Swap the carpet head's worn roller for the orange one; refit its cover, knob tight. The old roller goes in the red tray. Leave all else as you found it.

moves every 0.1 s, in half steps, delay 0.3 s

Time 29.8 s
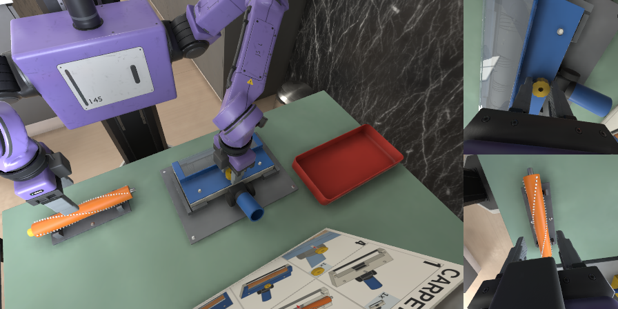C556 R421621302500600500548500412056e338559311 L508635326500600500567500426031e521546401

L500500500500366500500
L500500500500366500500e428474479
L500500500500366500500
L500500500500366500500
L500500500500366500500
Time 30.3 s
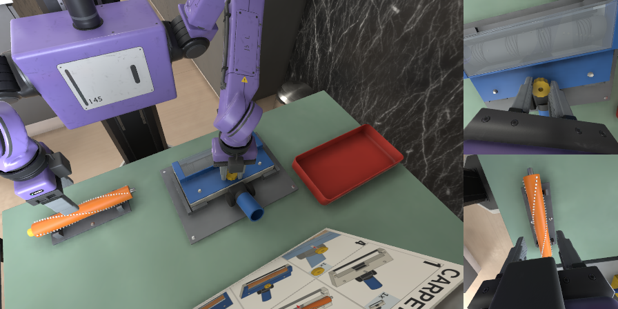C556 R421621302500600500548500412056e338559311 L508635326500600500598500522031e506537398

L500500500500368500500
L500500500500368500500
L500500500500366500500
L500500500500374500500e441506479
L502500499500412500500
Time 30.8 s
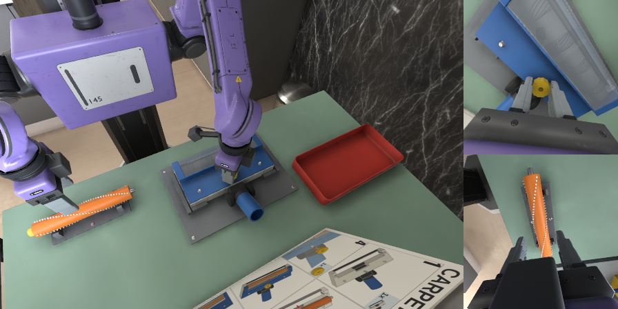C556 R421621302500600500548500412056e338559311 L508635326500600500530500595031e489533393

hold
hold
hold
hold
L500498500
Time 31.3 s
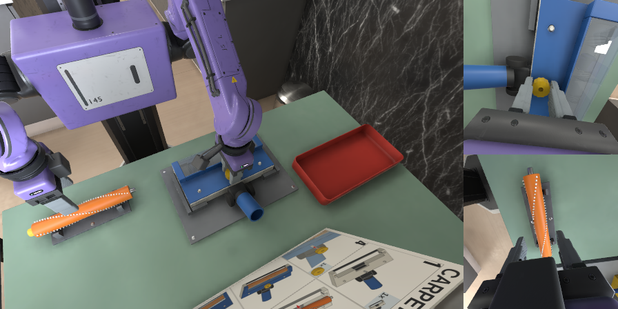C556 R421621302500600500548500412056e338559311 L508635326500600500453500588031e477534389

L500494500
hold
hold
hold
hold
L500482500
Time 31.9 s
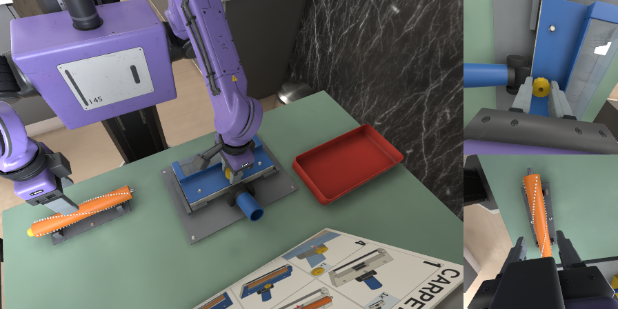C556 R421621302500600500548500412056e338559311 L508634326500600500452500588031e477533389

L504466503500502500500
L521456512500520500500
L541464527500544500500
L571476542500570500500
L589490553500590500500
L599498559502600499500
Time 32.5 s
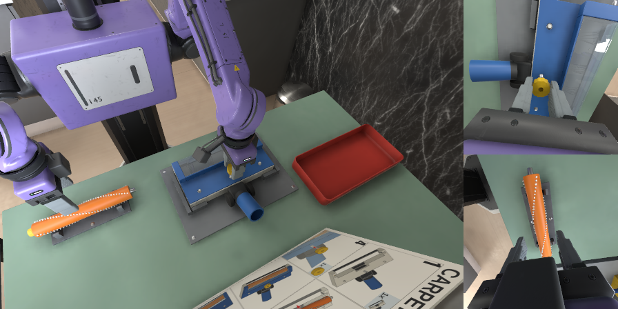C556 R421621302500600500548500412056e338559311 L510629327500600500458500591031e477532392

L600500561502604499500
L601500563501604497500
L602502562499604498500e599524573
L602508562499604498500e599534573
L598520558502598499500e593544566
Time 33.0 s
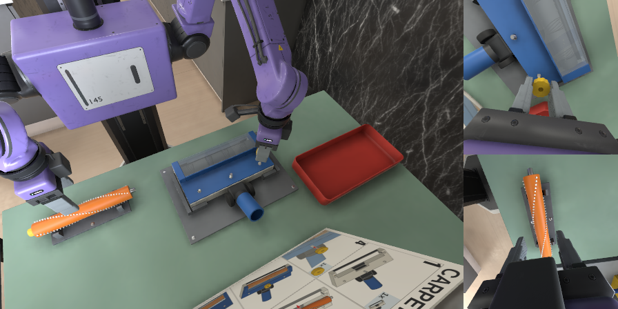C556 R421621302500600500548500412056e338559311 L530627339499600500528500596031e495531404

L574550544501576497500
L549578528501548497500
L522582514501524497500
L509570505
L500550500
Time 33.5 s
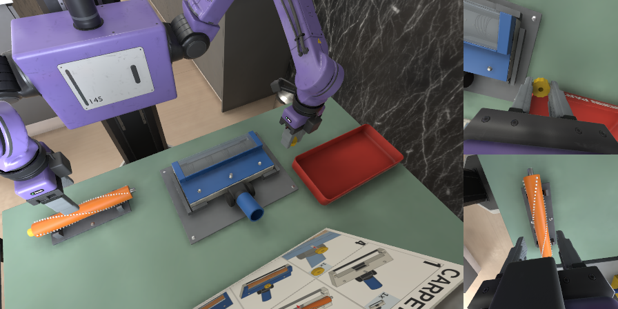C556 R422621302500600500548500412056e338559311 L550632351499600500584501554031e516539419

L498536501
L498520501
hold
L500502500
hold
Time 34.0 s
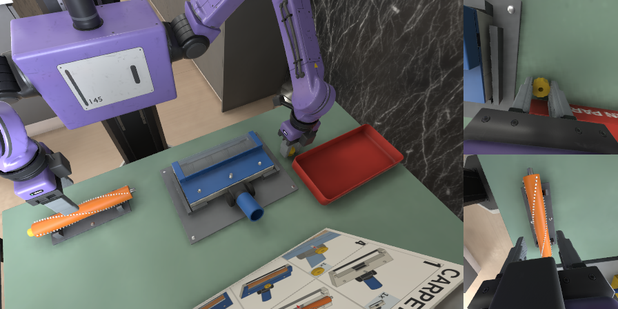C556 R421621302500600500548500412056e338559311 L552645353500600500588500548031e522543416

hold
L500500500500500500514
hold
hold
hold
hold
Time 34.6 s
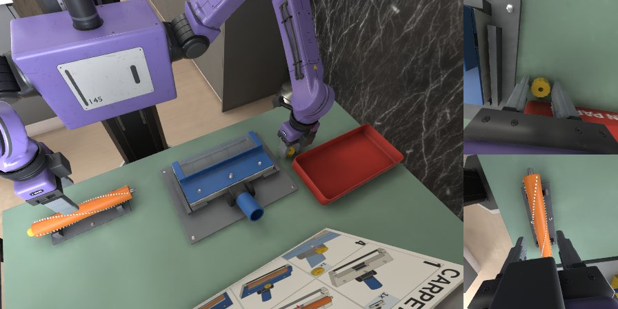C556 R421621302500600500548500412056e338559311 L552646353500600500588500548045e522544415

hold
L500488500
L500468500500502500500
L500438500500510500500e491490528
L499412498500524500500
L488404497500538500506
L471416494501550502500e437456497
L455432493501558502514e372428441
